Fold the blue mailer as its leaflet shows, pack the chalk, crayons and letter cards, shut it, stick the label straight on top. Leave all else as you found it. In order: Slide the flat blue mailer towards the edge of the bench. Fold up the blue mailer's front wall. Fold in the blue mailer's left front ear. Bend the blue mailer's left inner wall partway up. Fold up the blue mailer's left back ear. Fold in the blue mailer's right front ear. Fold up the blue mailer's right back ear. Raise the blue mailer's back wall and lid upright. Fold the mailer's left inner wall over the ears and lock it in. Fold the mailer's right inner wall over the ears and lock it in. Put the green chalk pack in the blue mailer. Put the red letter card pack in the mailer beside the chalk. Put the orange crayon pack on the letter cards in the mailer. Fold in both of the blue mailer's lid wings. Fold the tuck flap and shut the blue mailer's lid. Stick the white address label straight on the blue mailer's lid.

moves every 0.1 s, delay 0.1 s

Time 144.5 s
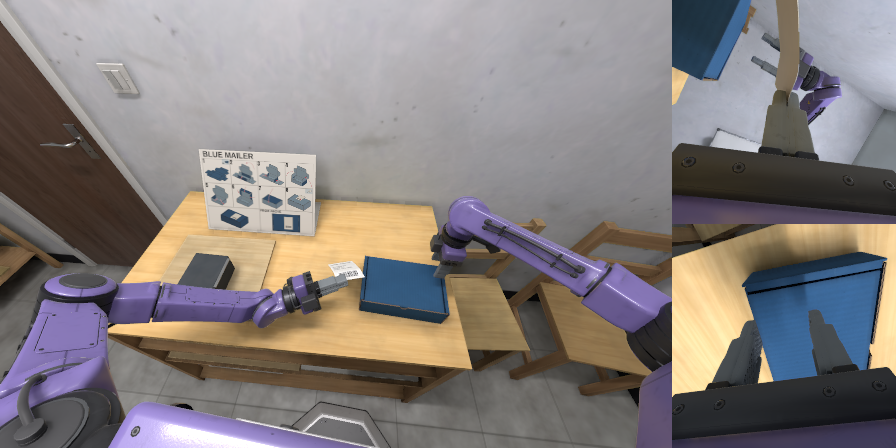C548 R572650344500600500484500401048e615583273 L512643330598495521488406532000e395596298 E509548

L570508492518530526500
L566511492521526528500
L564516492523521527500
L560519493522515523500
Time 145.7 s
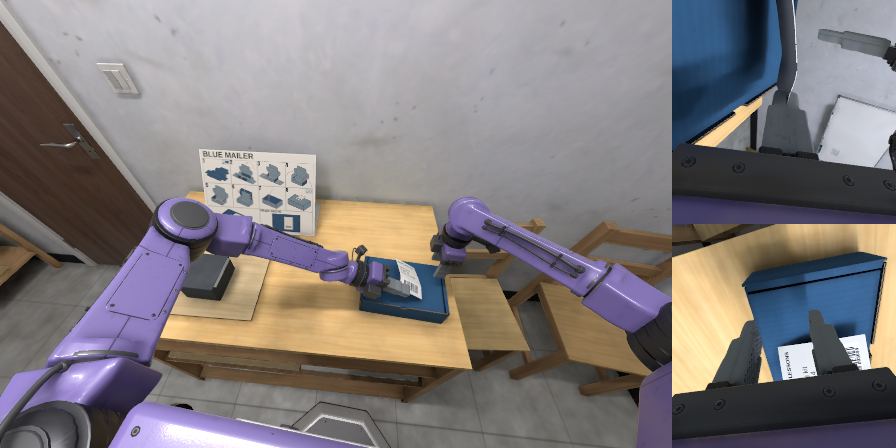C548 R572651344500600500484500401048e614583273 L547651326591540487539408491000e433577317 E509548

R491504501500500500460 L499504500
R483508503500499500460 L499509500
R476511504500499500460 L499513500
R476511504500500500489 L500514500
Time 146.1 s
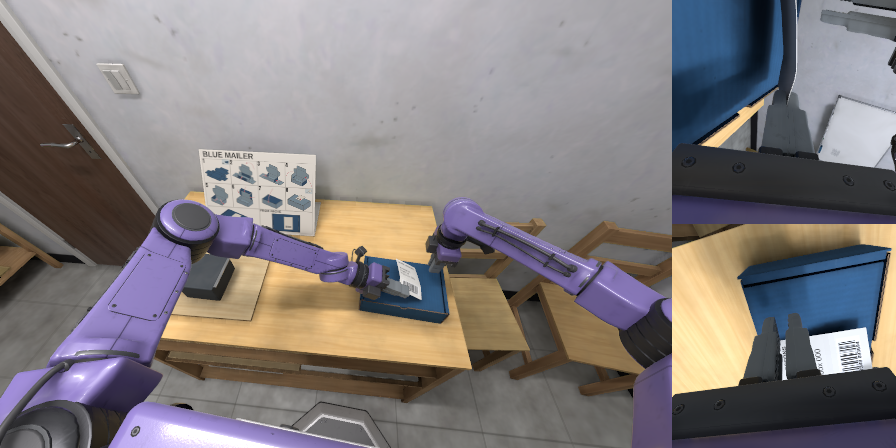C548 R568653345500600500484500401000e612584275 L547653326591539487539408491000e434579317 E509548

R477512503500500500500 L500514500
R482512502e489509508 L500513500
R489509501 L500509499
hold
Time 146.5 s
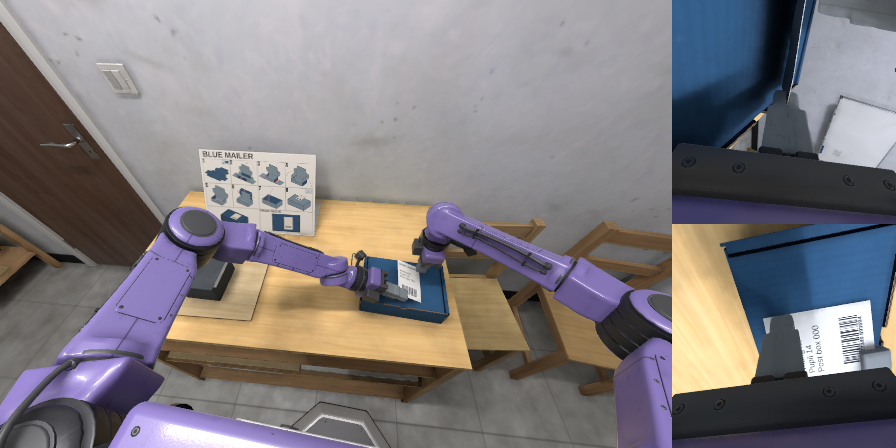C548 R561657346500600500484500401000e609585278 L547658326591539487538408491000e435582317 E509548

hold
hold
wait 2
R500505501
R500511501
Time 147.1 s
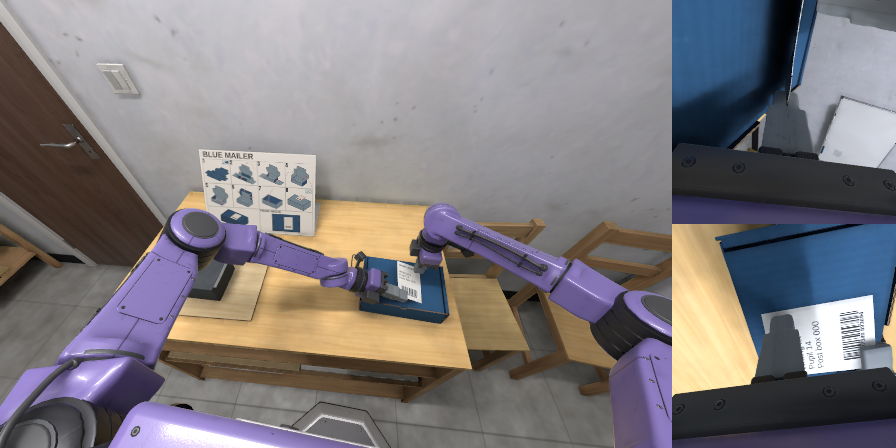C548 R561657346500600500484500401000e608587279 L547659326591539487539408491000e435583316 E509548

R499516500
R499516500 L500500500500500500514
R500511500
hold
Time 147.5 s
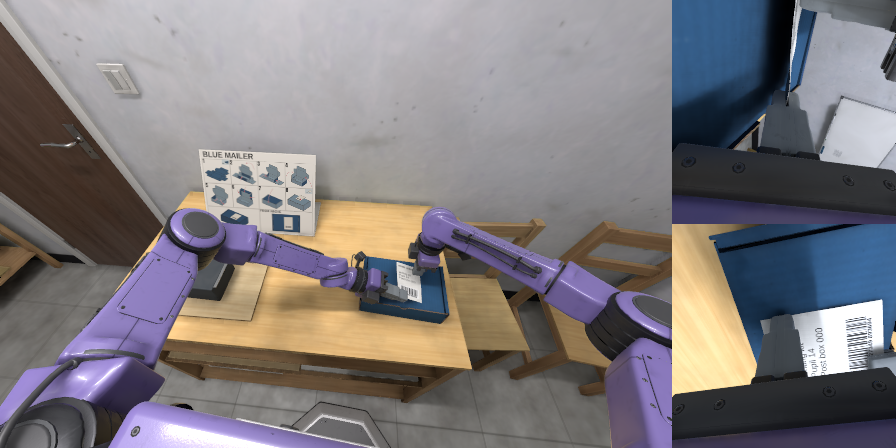C548 R560663346500600500484500401000e607589279 L547659326591540487539408491014e435583316 E509548

R501503500 L500500500
L498500500
L489498502
R501502500 L479496503
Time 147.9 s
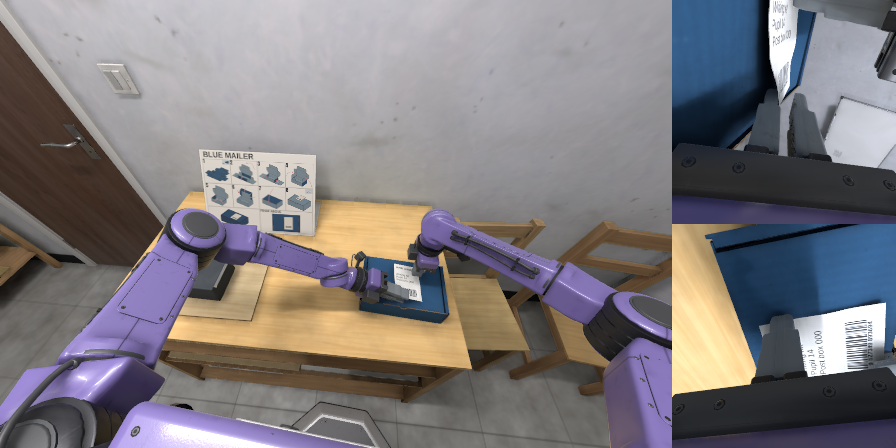C548 R560663347500600500484500401000e607589279 L547659326591539487538408491014e434583317 E509548

R499496499 L471493505
R497490497 L468491506
R489489490 L466489506
R482493483e503498498 L465486505500501500526
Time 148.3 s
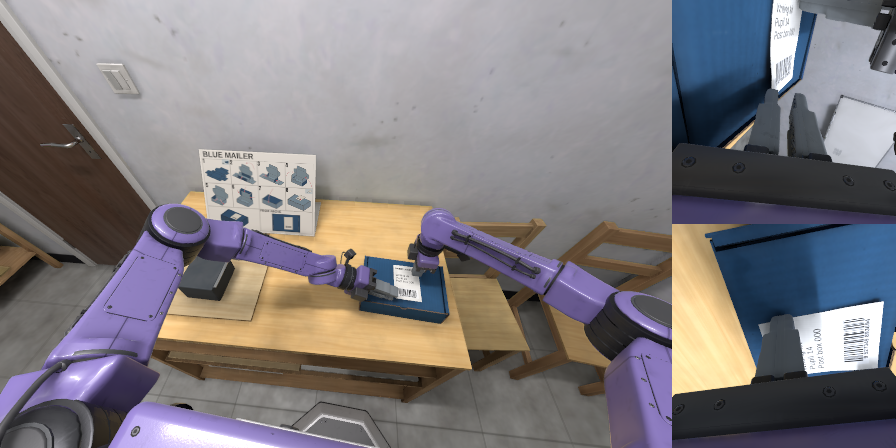C548 R560661346500600500484500401000e607588279 L538657327591540487539408491014e428579316 E509548

R479500480e501504498 L464485504
R481504483 L464484505
R488509489 L464484506
R493512494 L464485506
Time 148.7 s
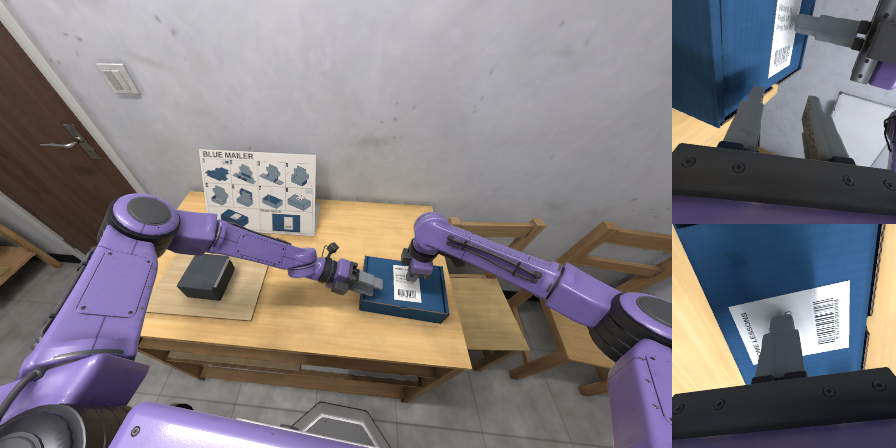C548 R554660340500600500484500401000e608588279 L525651329591540487539408490040e418572315 E509548

R497510498 L464485506
R499503499 L466486505
R499496496 L477490503
R499490491
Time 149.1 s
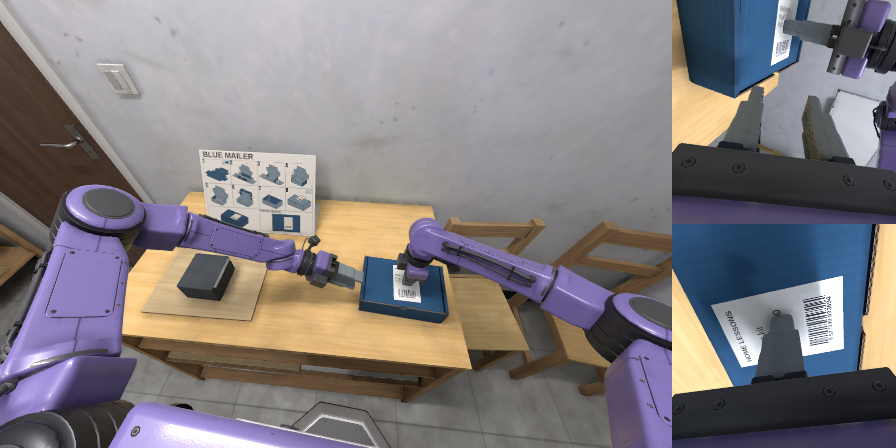C548 R552663339500600500484500401000e607589279 L512646331591540487539408490040e409565311 E509548

R498490481
R496496472e512498489
R496506475
R498512486
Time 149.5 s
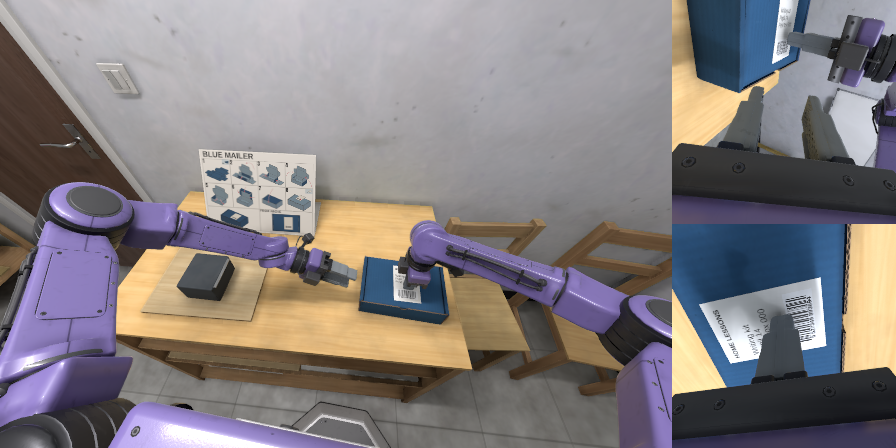C548 R551660333500600500484500401000e610587276 L509645331591540487539408491040e408563310 E509548

R499512495
R501503500 L499500501
R506482499
R514464498500500500540e512483492
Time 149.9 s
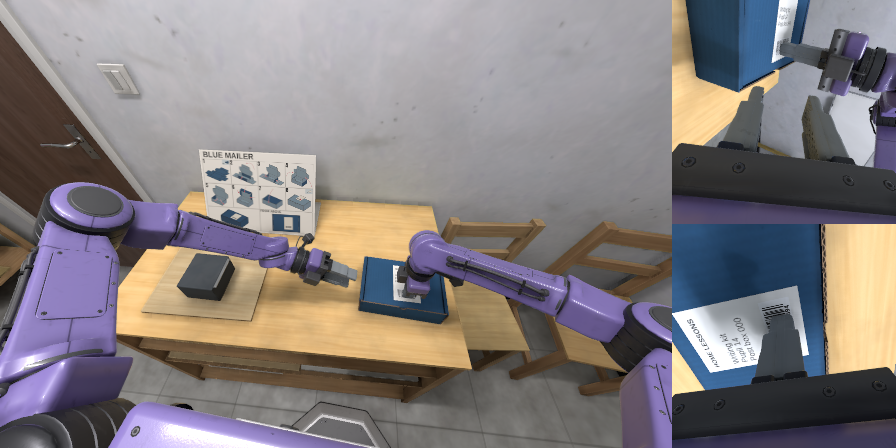C548 R550663329500600500484500401000e611589275 L509645332591540487539408490040e408564310 E509548

R529456496500500500540e521481481
R544463493500500500540
R555472491499500500530
R559477490
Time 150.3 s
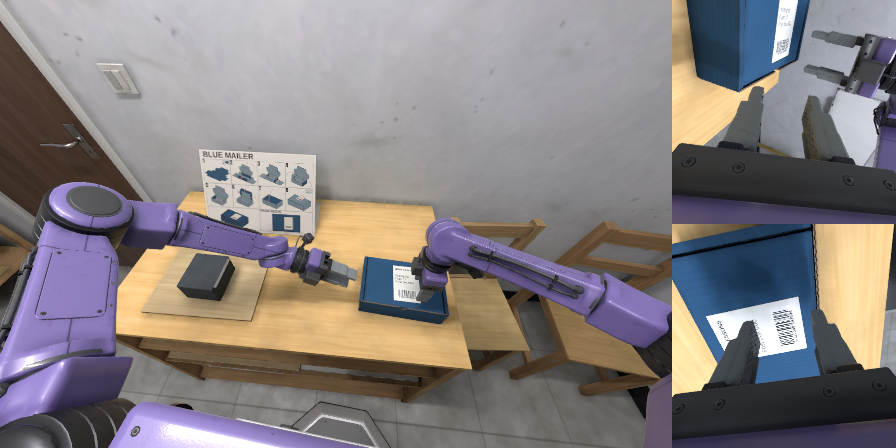C548 R559651328500600500484501401053e618583269 L509645332591539487538408490040e408563310 E509548

R560479490e523491461
R556480491
R539486493
hold
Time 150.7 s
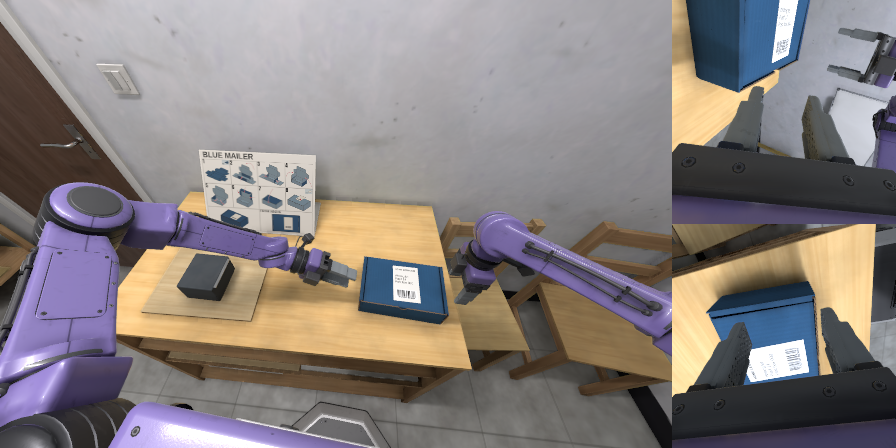C548 R580643324500600500484500401070e626578255 L509645332591540487539408491040e408564310 E509548

hold
R500500501
hold
R500500500
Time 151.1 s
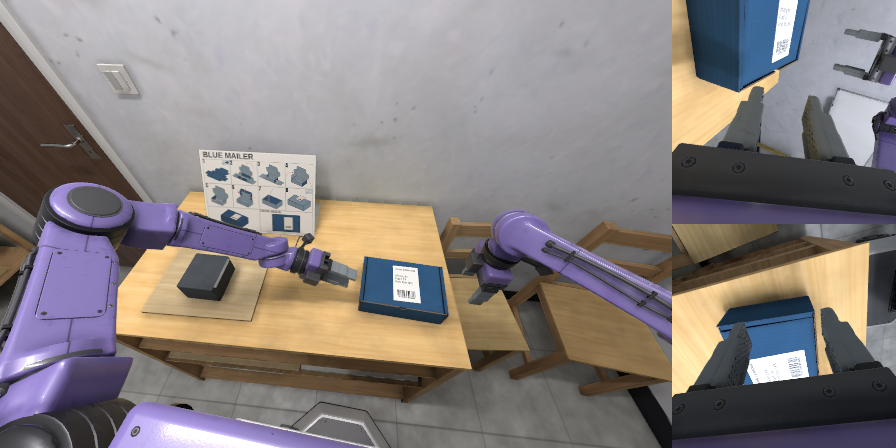C548 R585641324500600500484500401070e628578252 L509645331591539487539408491040e408563310 E509548

hold
hold
hold
hold
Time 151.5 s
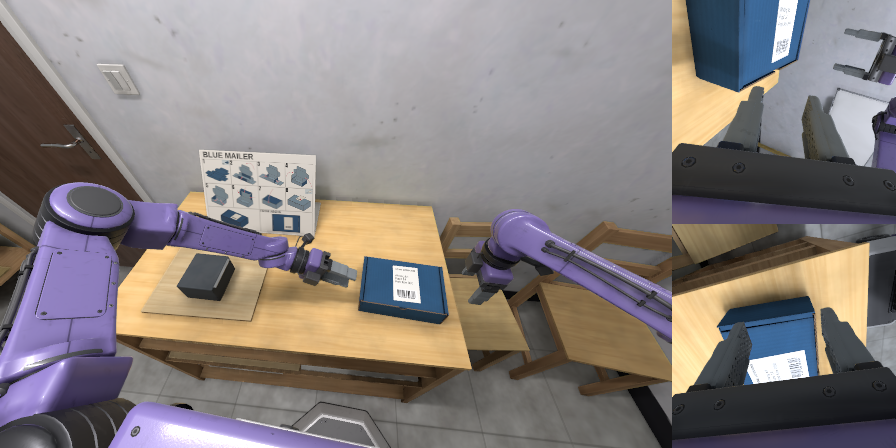C548 R585641324500600500484500401070e628578252 L509645332591540487539408490040e408564310 E509548

hold
hold
hold
hold
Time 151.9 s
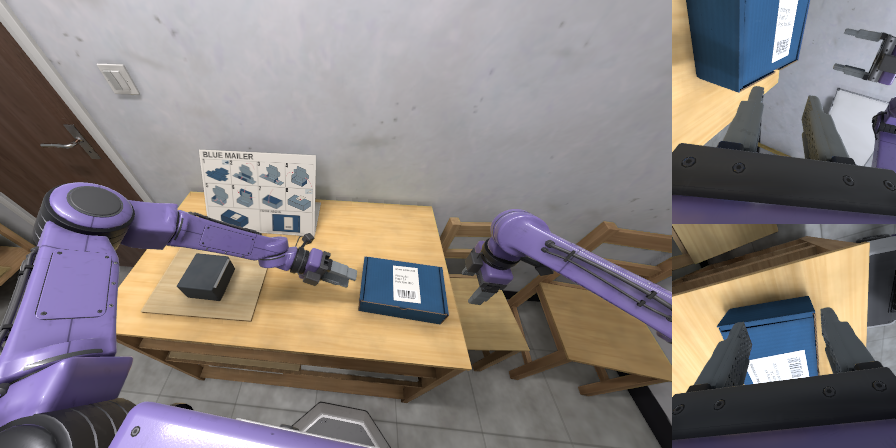C548 R585641324500600500484500401070e628578252 L509645332591540487539408490040e408564310 E509548

hold
hold
hold
hold
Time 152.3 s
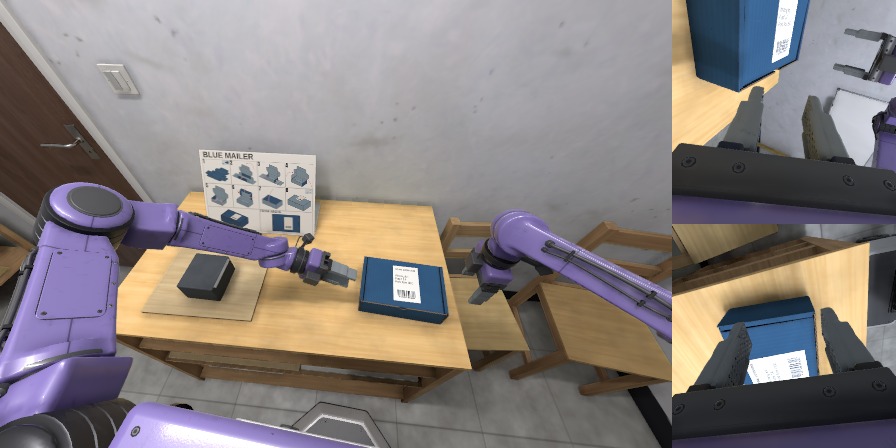C548 R585641324500600500484500401070e628578252 L509645332591540487539408490040e408564310 E509548

done
